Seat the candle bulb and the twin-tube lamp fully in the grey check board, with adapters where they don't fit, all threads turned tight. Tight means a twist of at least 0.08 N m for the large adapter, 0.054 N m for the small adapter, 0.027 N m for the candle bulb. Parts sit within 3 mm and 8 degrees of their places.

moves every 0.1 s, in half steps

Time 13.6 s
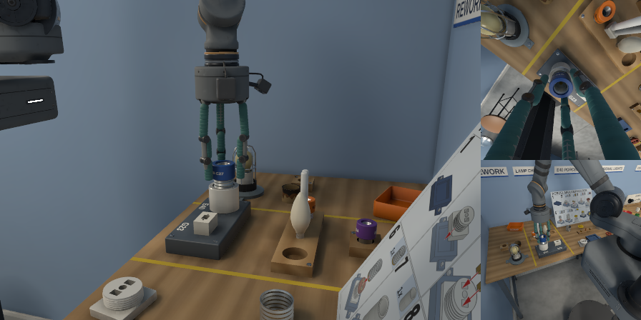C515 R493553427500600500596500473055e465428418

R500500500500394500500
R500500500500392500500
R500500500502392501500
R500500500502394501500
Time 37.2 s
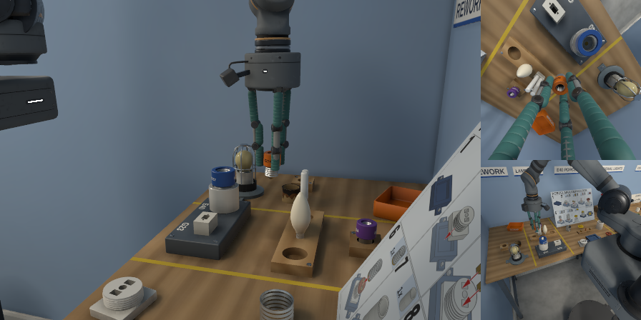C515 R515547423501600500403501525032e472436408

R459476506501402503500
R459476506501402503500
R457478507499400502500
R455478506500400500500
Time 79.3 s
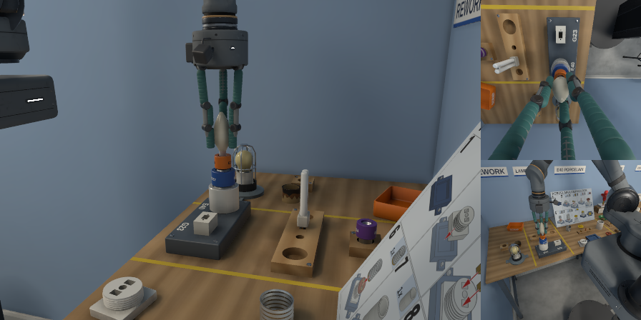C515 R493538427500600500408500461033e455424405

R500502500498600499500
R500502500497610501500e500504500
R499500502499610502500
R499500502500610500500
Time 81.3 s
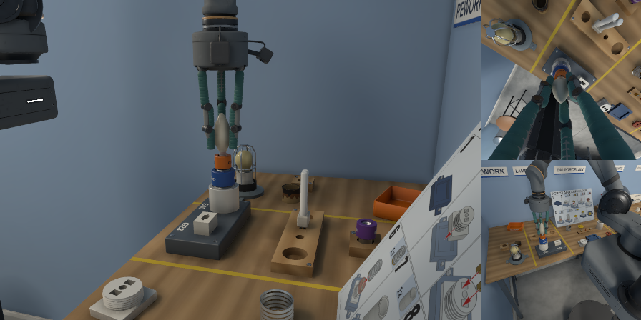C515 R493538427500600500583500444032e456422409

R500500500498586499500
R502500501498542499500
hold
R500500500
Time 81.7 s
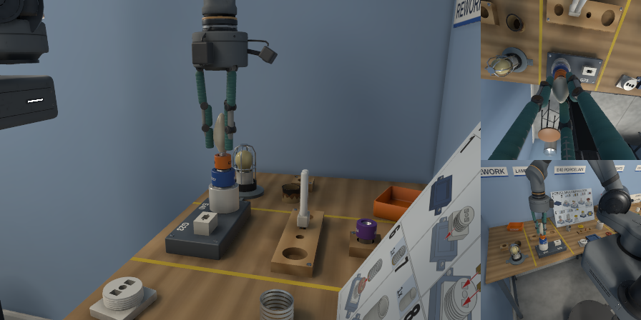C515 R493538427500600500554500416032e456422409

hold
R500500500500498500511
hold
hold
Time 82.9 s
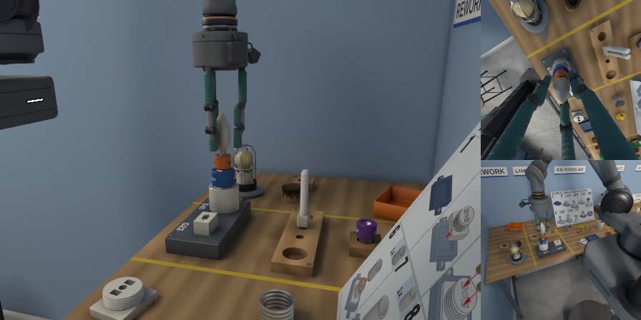C515 R493538427500600499600500509044e456422408

R500500500502390501500
R500500500502390501500
R500500500502390501500
R500500500502390501500
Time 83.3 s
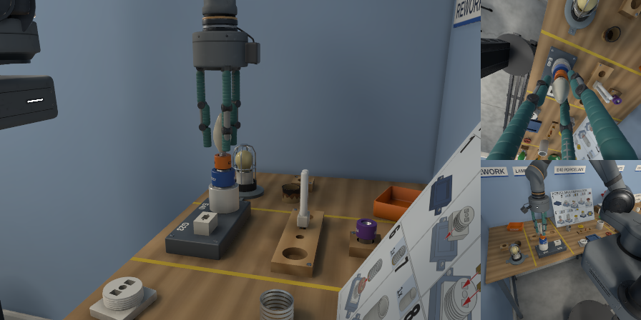C515 R493538427500600500560500580044e456423407

R500500500502390501500
R500500500502390501500
R500500500502390501500
R500500500502388501500
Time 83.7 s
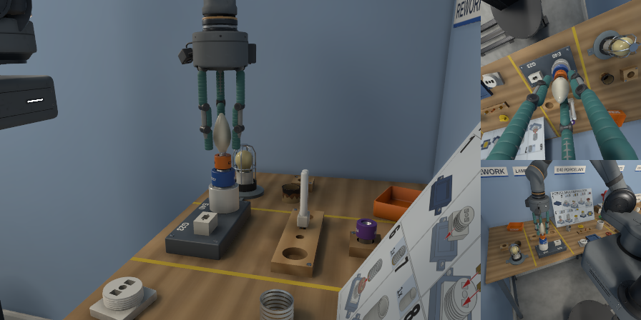C515 R493538427500600500482500598044e455423407

R500500500502388501500
R501500498502390501500
R500500500502390501500
R500500500502390501500
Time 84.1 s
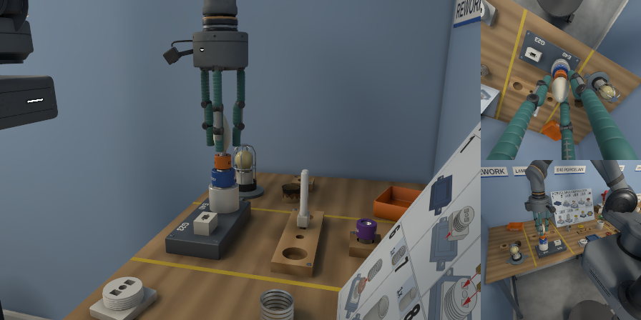C515 R493538427500600500414500552044e455424406

R500500500502390501500
R500500500502390501500
R500502500502390501500
R500502500500414500500
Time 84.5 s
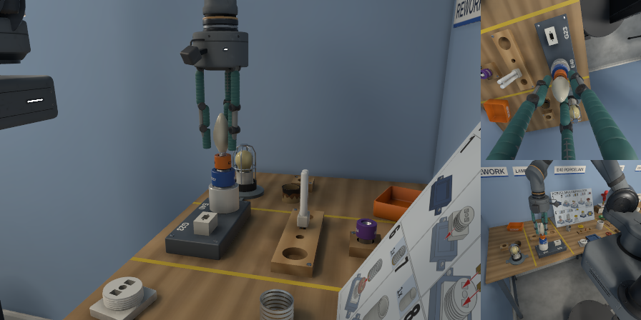C515 R493538427500600500404500471044e455425406

R500500500501458498500
hold
hold
R500500500499502502488
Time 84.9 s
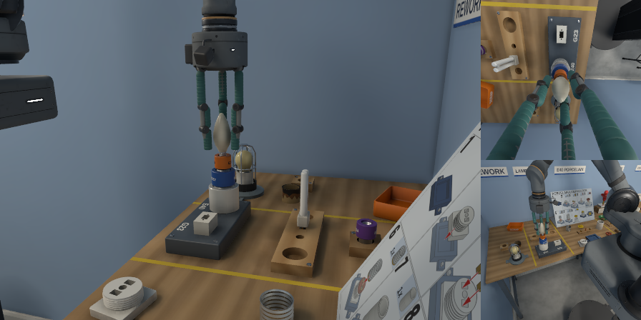C515 R493538427500600500411500454044e455424405

hold
R500500500500500500500
hold
hold
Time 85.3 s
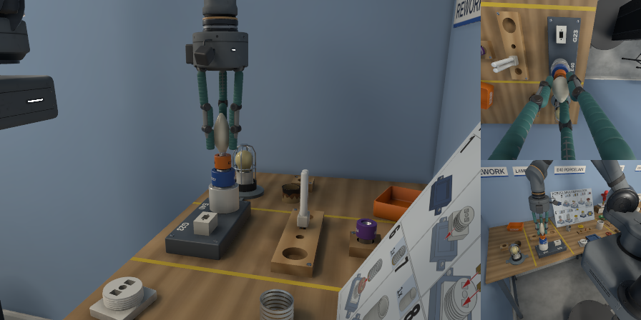C515 R493538427500600500411500454033e455425405

hold
R500500500500526500500
R500500500498570499500
R500500500498600499500
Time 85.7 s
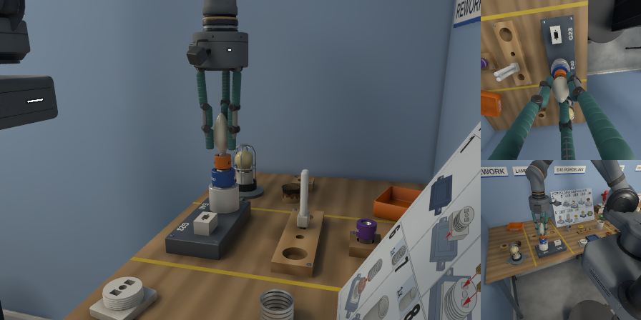C515 R493538427500600500403500477033e455424406

R500500500498608499500
R500500500498610499500e499502497
R500500500498612499500
R500500500500610500500
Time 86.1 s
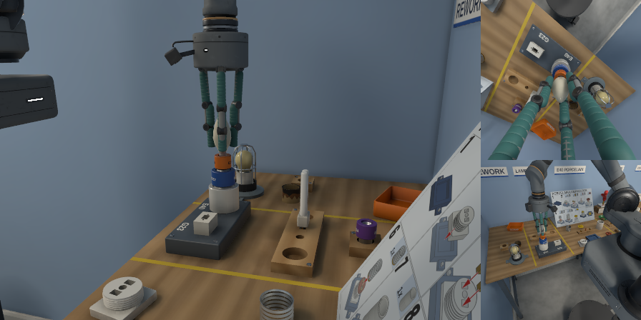C515 R493538427500600500418500557033e455424406

R499500502500610500500
R499500502498610499500
R499500502498610499500
R499500502498610499500
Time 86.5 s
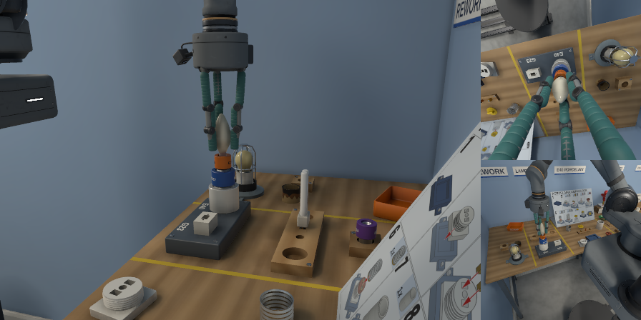C515 R493539427500600500486500599033e456424406

R499500502498612499500
R499500502500612500500
R499500502500610500500
R499500502498610499500
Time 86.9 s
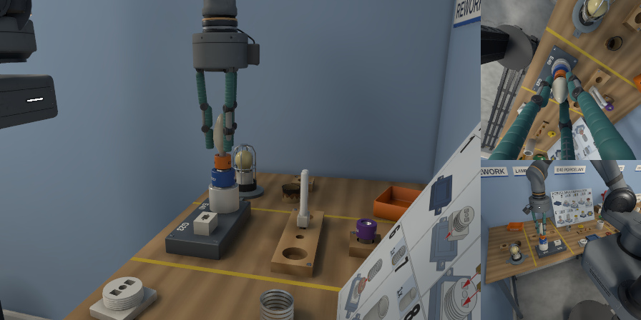C515 R493539427500600500565500576033e456423407

R499500502497610501500
R499500502499610502500
R499500502498610499500
R499500502498610499500
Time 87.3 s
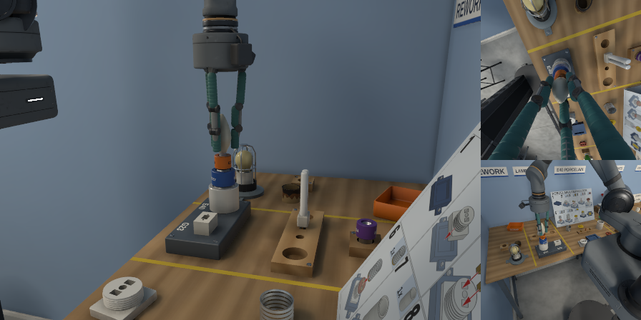C515 R493539427500600500600500503033e456422408

R499500502498610499500
R500500500498612499500
R500500500497612501500
R499500502499586502500
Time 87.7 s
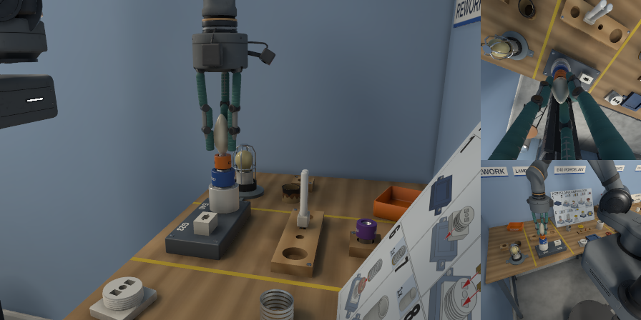C515 R493539427500600500569500428033e457422409

R499500502500540500500
hold
hold
R500500500500500500510
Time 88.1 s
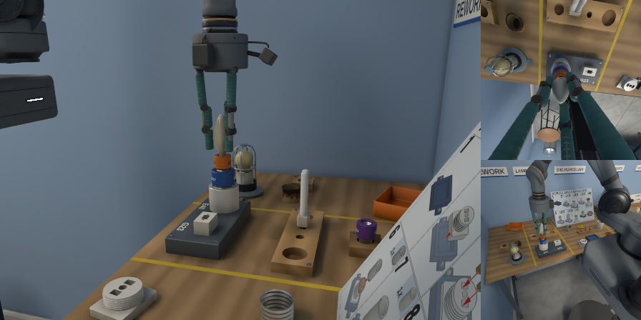C515 R493539427500600500555500416033e457422410

hold
hold
hold
R500500500500492500500
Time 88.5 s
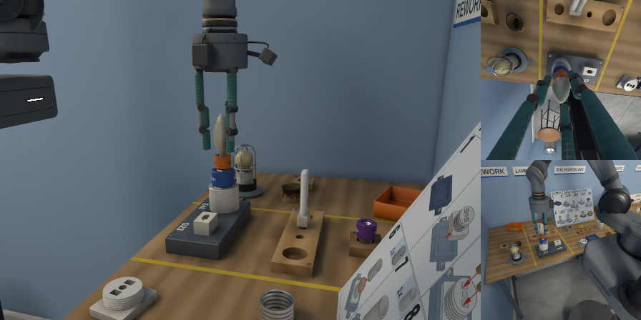C515 R493539427500600500555500416043e457422410

R500500500500454500500
R502500501500412500500
R500500500502394501500
R500500500502390501500
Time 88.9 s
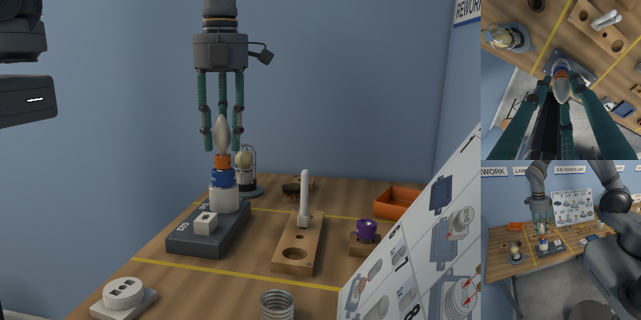C515 R493539427500600500590500457043e457422409

R500500500502390501500
R500500500502390501500e495506488
R500500500502390501500
R499500497502392501500
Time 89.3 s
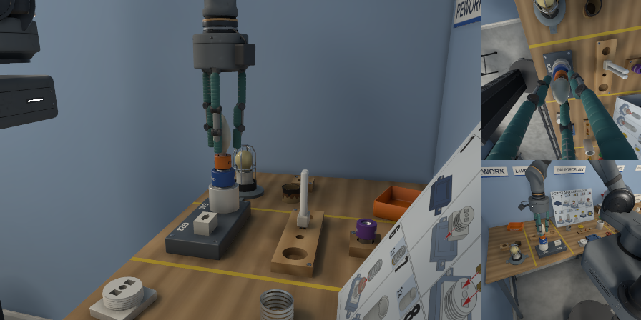C515 R493539427500600500592500538043e456423408

R500500500503392499500
R501500503503390499500
R500500500502390501500
R500500500502390501500
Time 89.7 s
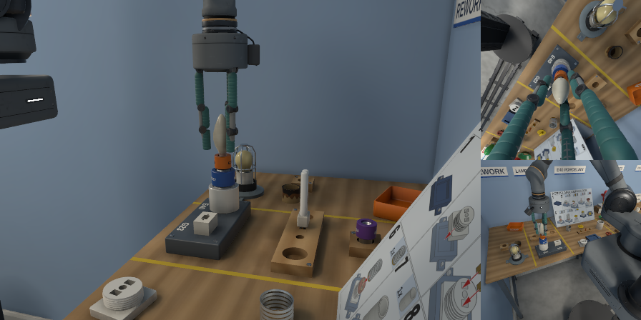C515 R493539427500600500534500594043e456424407

R500500500502390501500
R500500500502392501500
R500500500502392501500
R500500500500390500500
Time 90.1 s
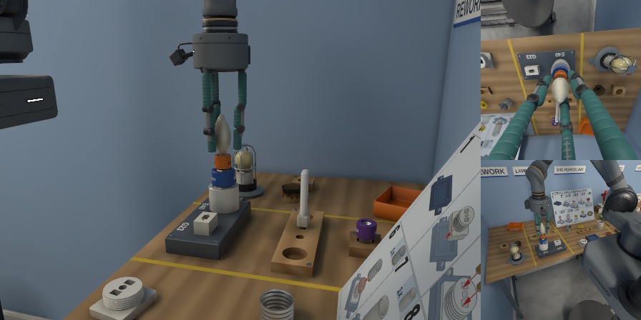C515 R493539427500600500454500589043e456424406

R500500500500390500500
R500500500502390501500
R500500500502390501500
R501500498502392501500
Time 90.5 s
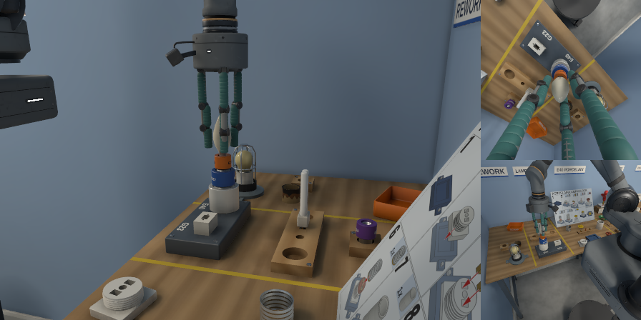C515 R493539427500600500403500526043e455425406

R500500500502392501500
R500500500502398501500
R500500500500436500500
R500500500500478500500
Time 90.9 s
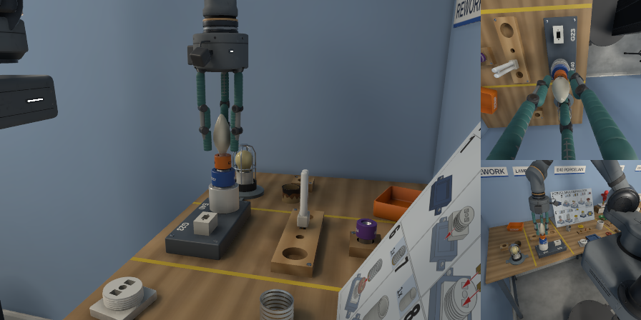C515 R493539427500600500408500462043e455425405

hold
R500500500500500500488
hold
hold
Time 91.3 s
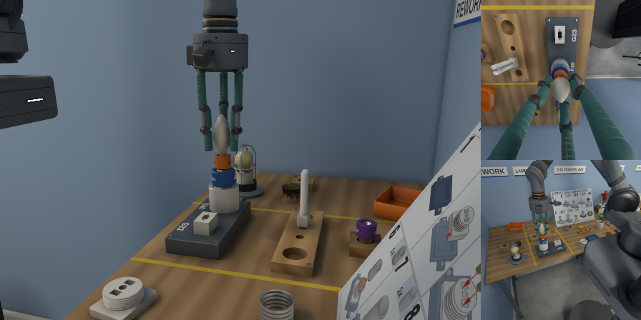C515 R493539427500600500410500457040e455425406

hold
R500500500500508500500
R500500500498546499500
R499500502498588499500
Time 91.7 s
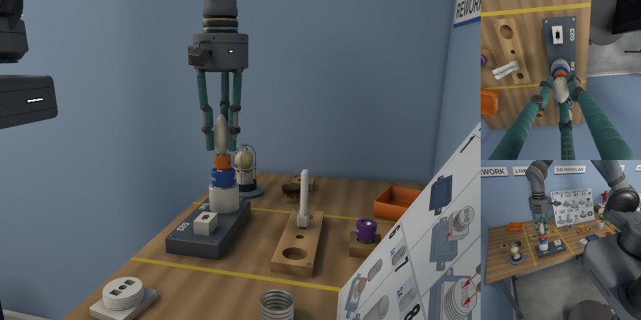C515 R493539427500600500404500471033e455425406

R499500502498606499500
R499500502498608499500
R499500502498608499500
R499500502500608500500
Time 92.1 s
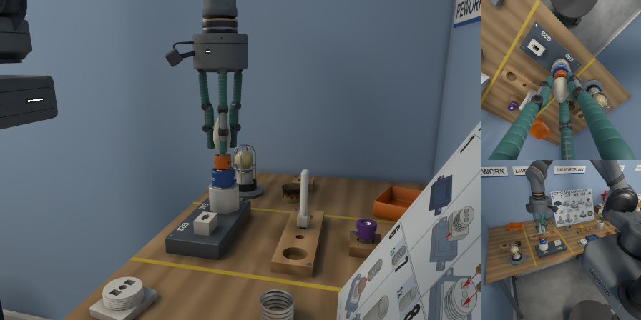C515 R493539427500600500413500549033e456424406

R499500502500610500500
R499500502498610499500e498502499
R499500502498608499500
R499500502500608500500
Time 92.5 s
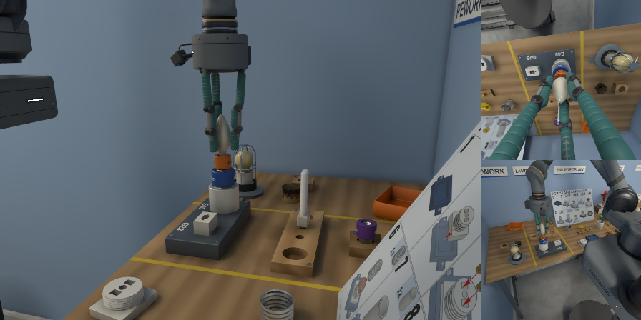C515 R493539427500600500477500597033e456424406

R499500502500610500500
R499500502498610499500
R499500502498608499500
R501500503500608500500
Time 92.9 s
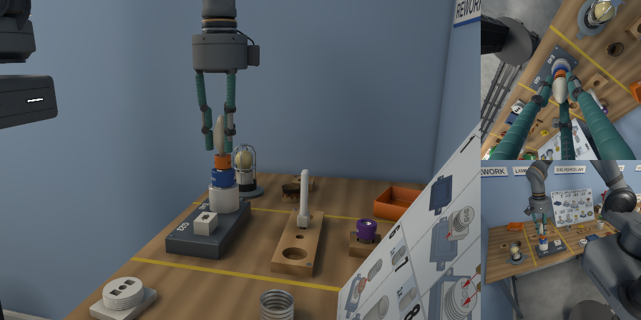C515 R493539427500600500556500583033e456424407

R501500503500610500500
R501500503498610499500
R500500500498608499500
R500500500498606499500
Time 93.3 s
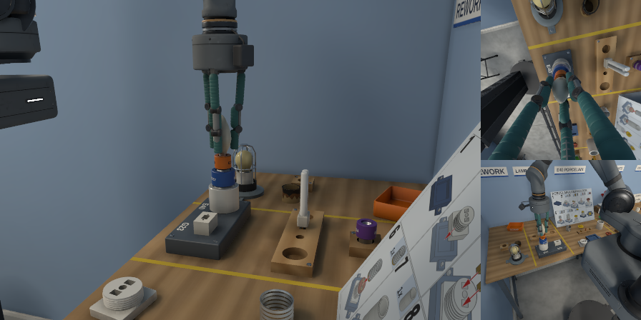C515 R493539427500600500599500515033e456423408

R502500501500596500500
R502500501499582502500
R500500500497562501500
R500500500498542499500
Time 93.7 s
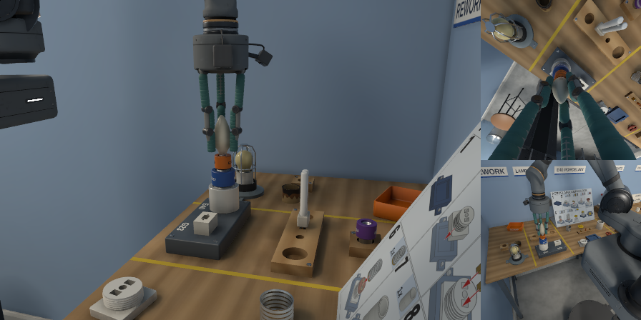C515 R493539427500600500589500454033e457423409

R500500500500522500500
R499500502500508500500
hold
hold
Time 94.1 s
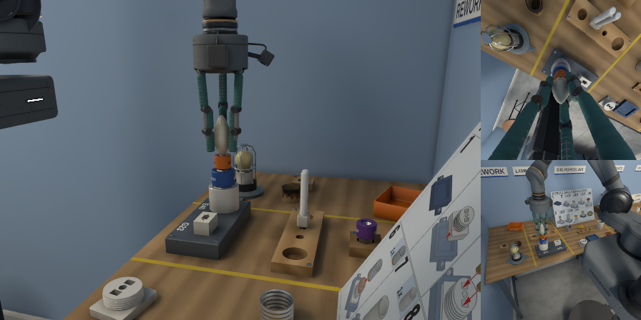C515 R493539427500600500584500446033e457422409

R500500500500500500510
hold
hold
R500500500
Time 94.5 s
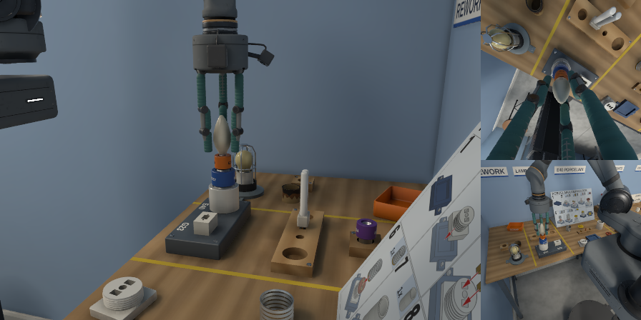C515 R493539427500600500584500446043e457422409

hold
hold
R500478500500502500500
R500454500500504500500
R500432500500506500500
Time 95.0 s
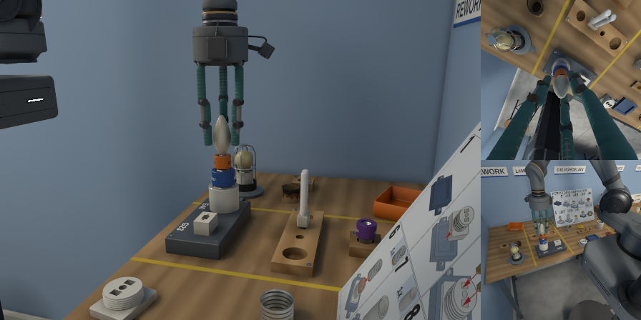C515 R493535427500600500583500445043e454420408

R500424500500508500500
R508436498500508500500
R521458492499506502500
R545488482499508502500
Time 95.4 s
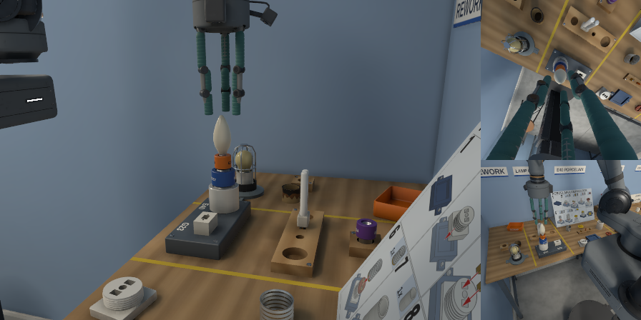C515 R495521426500600500580500440043e449416405

R567514472500510500500
R582532467500512500500
R588540464500514500500
R588548464500514500500
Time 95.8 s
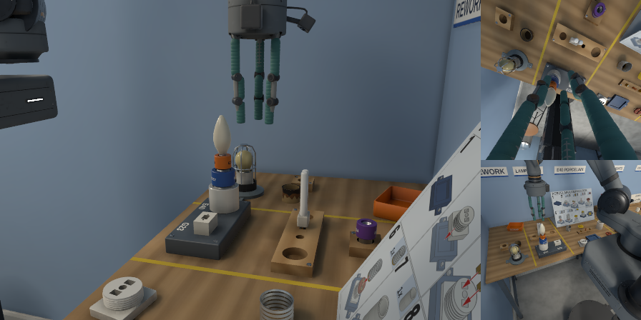C515 R511526419499600500574501433043e462424404

R588552464501512498500
R579558467499510497500
R567560472499510497500
R544554484
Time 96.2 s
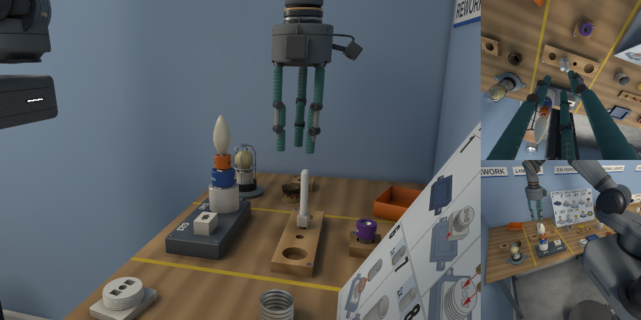C515 R528538412498600500568501427043e477439403

R520542493500504496500
R505522499
hold
hold
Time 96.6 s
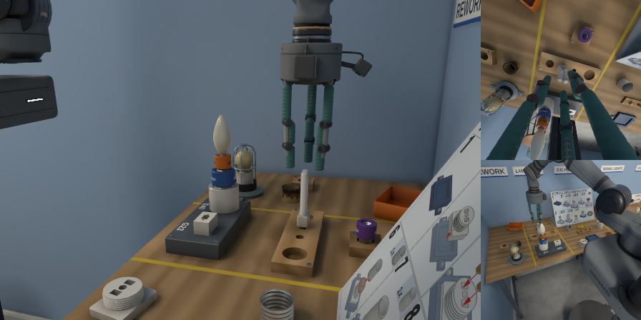C515 R531544411500600500567500426043e479443402

R502500501
hold
R500502500
R498514499
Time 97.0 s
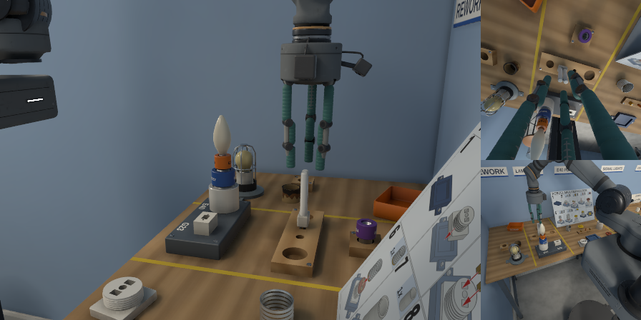C515 R531544411500600500567500426043e479442403

R497528501500498500500
R497546501500496500500
R500558500500496500500
R500568500
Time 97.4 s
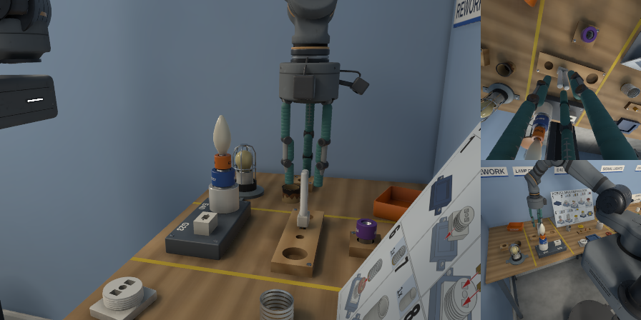C515 R530553411500600500569500427043e482447403

R500574500
R500568500
R501556498e513540498
R501540498e506532494
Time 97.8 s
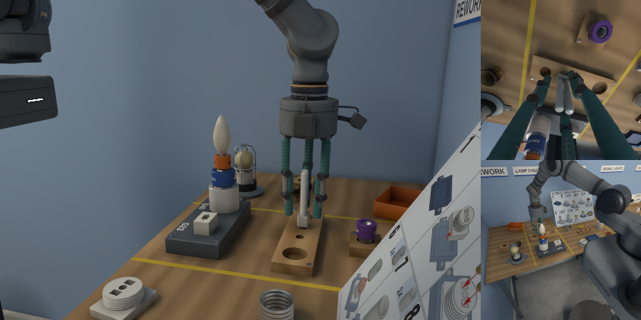C515 R530568411500600500569500427043e485457404

R500526500
R499514502
hold
R500500500500498500500
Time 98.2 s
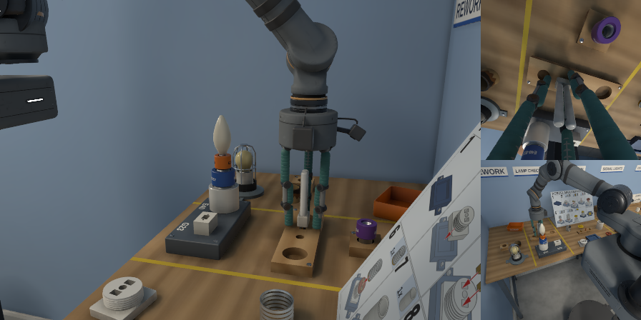C515 R530572411500600500569500427043e486460403

R500498500500498500475
R500500500500500500500
R500500500
hold
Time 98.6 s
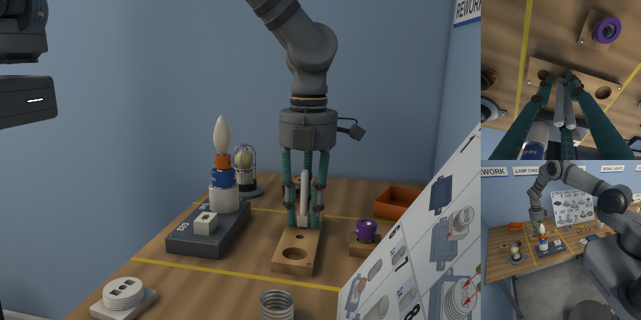C515 R530572411500600500569500428029e486460403

hold
hold
hold
R500500500500500500493
R500500500500500500504
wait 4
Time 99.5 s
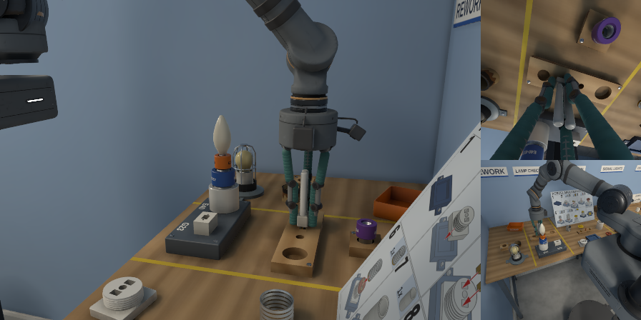C515 R530572411500600500569500428024e486460403

R500478500
R498456499
R489438498
R476432498
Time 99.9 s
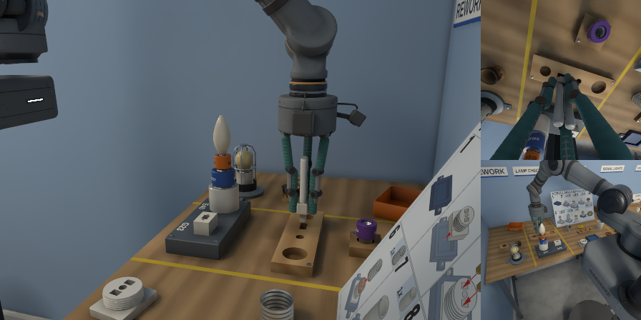C515 R529564411500600500569500428024e484453403

R451438492
R424450488
R404466486
R396478483
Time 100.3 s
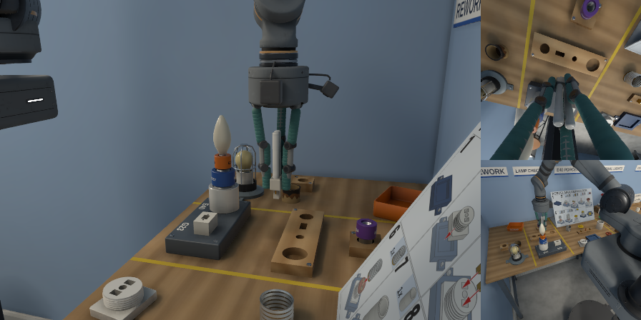C515 R515552409501600500569499428024e473437400

R394488482
R396496483498502503500
R409508486
R425518489
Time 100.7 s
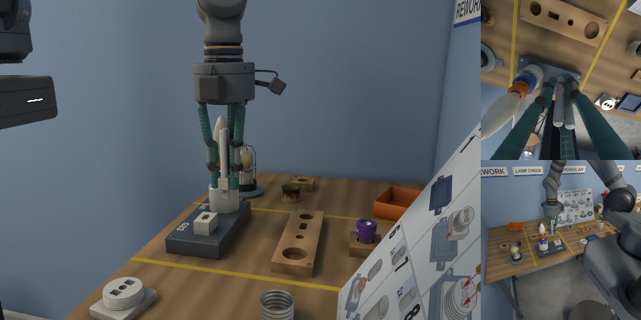C515 R493551405501600500568499427024e463427397

R454526492
R479528497
R494520499
hold
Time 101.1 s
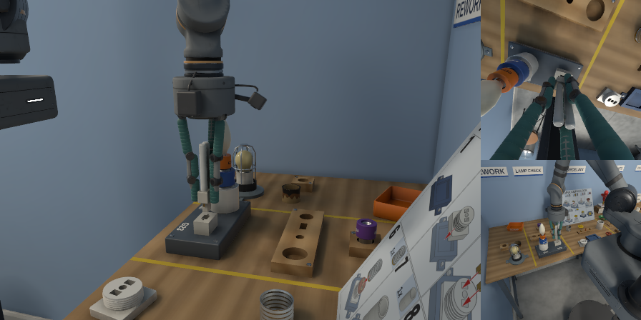C515 R486557404500600500568500427024e464429398

hold
hold
R498500499
R497502498
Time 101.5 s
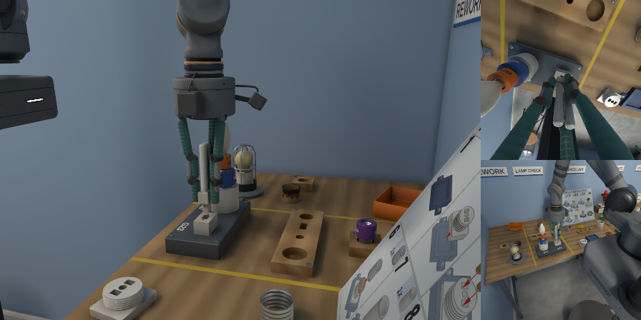C515 R486557404500600500568500427024e464429398

R496506500
R496508500
R498510499
R500510500
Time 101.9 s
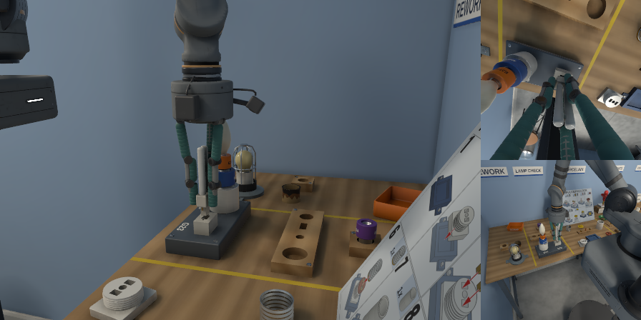C515 R485558404500600500568500427024e465430398

R500510500
R500510500
R500510500
R500510500
